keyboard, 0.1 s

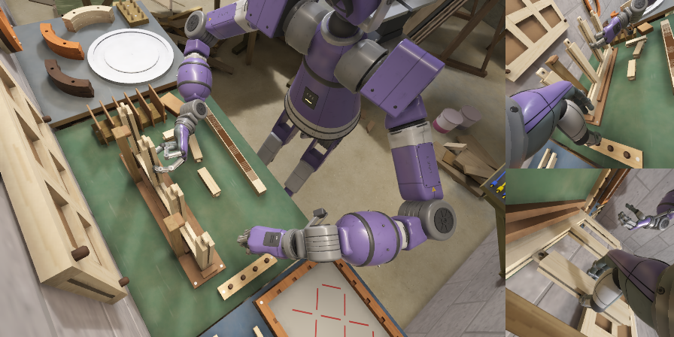R -177 742 430, -80 -4 -60, 60 2 -80, 27, tips 18 25 124, 24 68 125, 8 67 125, -10 43 55. L 132 744 201, 0 100 0, 97 0 -25, 46, tips 15 -16 125, 23 -77 126, 7 -77 125, -10 -40 66. Base. Camera 927, 13 85 50, 99 -15 0

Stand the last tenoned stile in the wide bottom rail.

R> f2 x15
